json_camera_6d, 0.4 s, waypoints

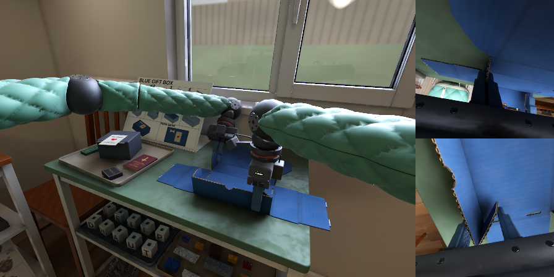R 127 153 502, -2 93 38, 40 -34 85, 43. L 28 71 704, -29 90 -34, 92 17 -36, 2. Base. Camera 1121, 2 -93 -37
{"right": {"position": [0.127, 0.153, 0.502], "rotation": [-0.917, -0.168, 0.361, 0.397, -0.339, 0.853], "gripper": 0.043}, "left": {"position": [0.028, 0.071, 0.704], "rotation": [0.267, 0.413, 0.871, 0.918, 0.165, -0.360], "gripper": 0.002}, "base": [0.000, 0.000, 0.000]}

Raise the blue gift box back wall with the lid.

{"right": {"position": [0.171, 0.159, 0.484], "rotation": [-0.920, -0.166, 0.356, 0.392, -0.339, 0.855], "gripper": 0.072}, "left": {"position": [0.024, 0.066, 0.692], "rotation": [0.334, 0.153, 0.930, 0.919, 0.167, -0.357], "gripper": 0.000}, "base": [0.000, 0.000, 0.000]}
